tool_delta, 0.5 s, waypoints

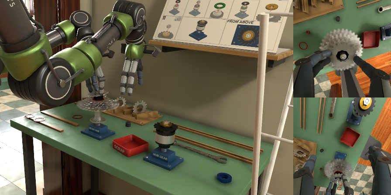R -30 235 936, 0 100 0, -27 0 -96, 126, tips 0 -75 146, 12 74 147, -12 74 147. L -162 273 1005, 14 99 -1, 50 -8 -86, 56, tips 0 37 145, 12 -36 147, -12 -36 147. Base. Camera 435, 1 28 96, 100 -5 0

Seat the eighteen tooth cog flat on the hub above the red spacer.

R500500500i500500500m500500500 L503503498512488447485t500488498i500509499m500509499 B501501500
